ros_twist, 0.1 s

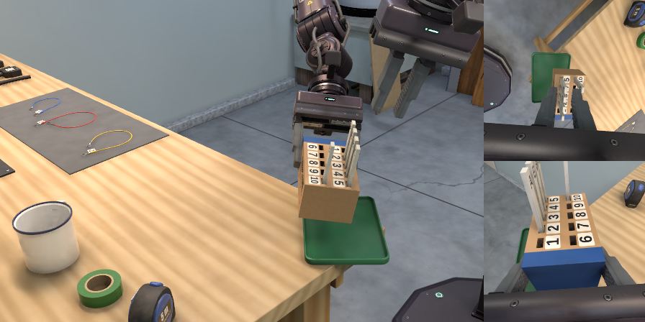R 467 -224 105, 72 42 -55, 58 -80 16, 79. L 539 -87 259, 13 -30 -95, 57 -76 32, 18. Camera 1150 195 526, -67 -58 -46, -63 77 -6

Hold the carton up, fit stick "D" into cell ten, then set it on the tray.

right_twist: {linear: {x: -0.051, y: 0.023, z: -0.115}, angular: {x: 0.52, y: -0.03, z: 0.00}}
right_gripper: {position: 0.069}
left_twist: {linear: {x: -0.004, y: 0.007, z: 0.003}, angular: {x: 0.00, y: 0.00, z: 0.00}}
left_gripper: {position: 0.018}
